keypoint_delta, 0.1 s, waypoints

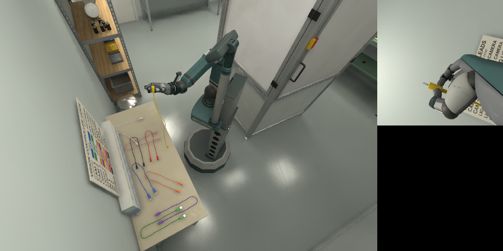R -169 605 587, -9 -55 -83, -99 -1 11, 2, tips 19 34 107, 19 56 108, 7 45 62. Base. Camera 1283, 1 84 54, 100 -1 0

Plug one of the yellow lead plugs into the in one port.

R503502485495499500504499499t500505498i501495497m500500500 B499500500
